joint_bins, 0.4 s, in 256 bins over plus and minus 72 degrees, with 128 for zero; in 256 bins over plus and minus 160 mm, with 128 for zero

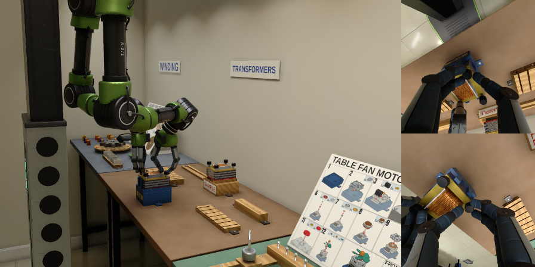R joints -30 -8 100 36 -110 73, 302 -30 949, -2 -5 -100, 82 -57 1, 12, tips 0 -17 145, 12 13 146, -12 13 147. L joints -68 -19 109 -35 -109 -60, 225 34 947, 4 -3 -100, 54 84 -1, 12, tips 0 17 145, 12 -13 147, -12 -12 146. Torso joints 833. Base. Camera -216 -1375 1340, 43 88 -17, 90 -44 2

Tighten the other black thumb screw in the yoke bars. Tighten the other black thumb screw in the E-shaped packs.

132 117 138 132 169 177 0 128 134 126 128 123 127 128 123 126 128 116 136 123 173 77 0 128 120 124 128 135 125 128 134 125 128 128 128 128
